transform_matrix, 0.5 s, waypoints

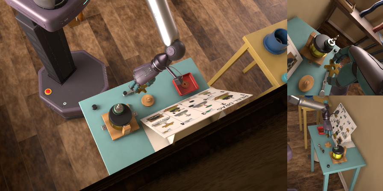R 560 -48 984, 0 1 -100, -51 -86 -1, 45, tips 15 15 124, 23 76 125, 7 76 125, -10 43 56, -22 42 51. Base. Camera 686 -430 1891, -10 36 -93, 83 55 12
matrix: 0.859 -0.513 0.004 0.560 -0.513 -0.859 0.006 -0.048 0.001 -0.007 -1.000 0.984; gripper: 0.045; thumb: 0.015 0.015 0.124; index: 0.023 0.076 0.125; middle: 0.007 0.076 0.125; ring: -0.010 0.043 0.056; little: -0.022 0.042 0.051
base: 0.000 0.000 0.000

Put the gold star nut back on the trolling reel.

matrix: 0.802 -0.598 0.005 0.532 -0.598 -0.802 0.004 -0.158 0.002 -0.006 -1.000 1.031; gripper: 0.030; thumb: 0.015 0.037 0.119; index: 0.024 0.065 0.123; middle: 0.006 0.065 0.122
